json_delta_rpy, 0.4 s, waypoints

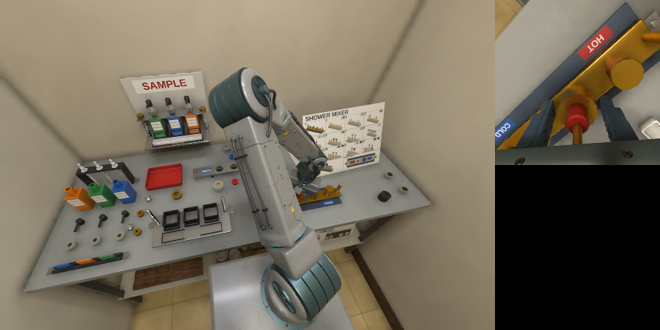R 372 -159 65, 0 0 -100, 62 79 0, 52. Base. Head -12 49. Camera 0 134 735, 65 -13 -75, -20 -98 0

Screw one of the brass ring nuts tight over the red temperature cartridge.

{"arm": {"position": {"x": 0.1, "y": -0.4, "z": -0.9}, "rotation": {"roll": -0.5, "pitch": 0.1, "yaw": 2.0}}}
